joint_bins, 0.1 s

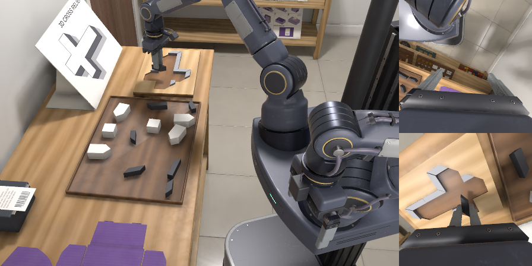R joints 49 34 -4 71 -12 59 -4, 369 -628 83, 0 0 -100, 68 73 0, 16. L joints -34 -26 -17 120 -27 92 20, 230 279 296, 0 0 -100, 0 100 0, 110. Torso joints 463. Base. Camera 534 646 930, -18 -70 -69, -97 26 -1

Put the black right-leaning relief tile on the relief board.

139 135 131 112 129 135 103 21 128 128 128 128 128 128 128 255 128 128 128 128
